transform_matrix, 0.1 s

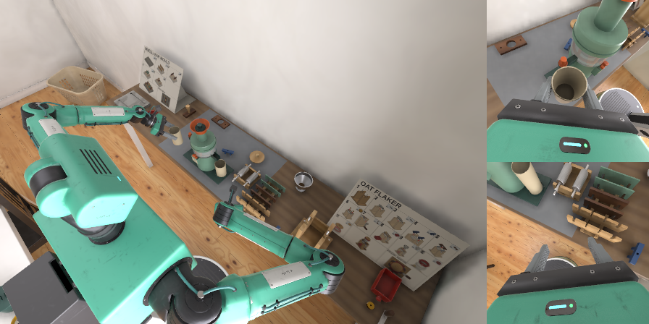R 424 2 151, 44 31 -84, 58 -81 0, 80. L 517 501 192, 50 -55 -67, -73 -69 1, 56. Base. Camera 115 -367 1158, 42 40 -81, 67 -74 -1
right matrix: 0.684 0.581 0.442 0.424 0.490 -0.814 0.312 0.002 0.541 0.003 -0.841 0.151; gripper: 0.080
left matrix: 0.468 -0.727 0.503 0.517 -0.481 -0.686 -0.545 0.501 0.741 0.013 -0.671 0.192; gripper: 0.056
base: 0.000 0.000 0.000

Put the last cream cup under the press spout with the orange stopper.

right matrix: 0.684 0.581 0.442 0.424 0.490 -0.814 0.313 0.002 0.541 0.003 -0.841 0.151
left matrix: 0.461 -0.736 0.496 0.526 -0.492 -0.677 -0.548 0.506 0.739 0.009 -0.674 0.141; gripper: 0.046
